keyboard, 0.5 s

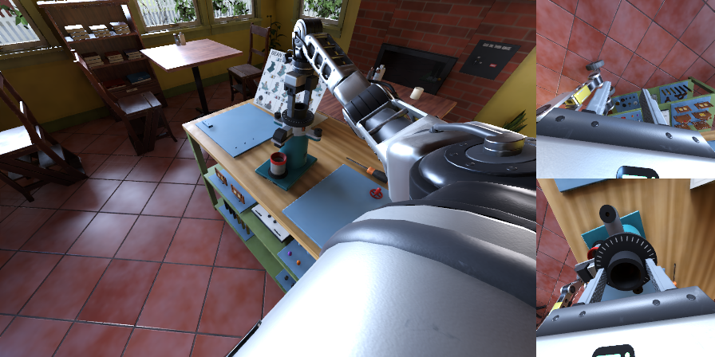R 103 321 619, 0 100 0, 73 0 69, 68. L -392 340 -2, 0 100 -1, -21 1 98, 52. Base. Head -42 47. Camera 1343, 0 73 68, 100 0 0

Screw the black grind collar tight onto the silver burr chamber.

R> d1 w1 q59
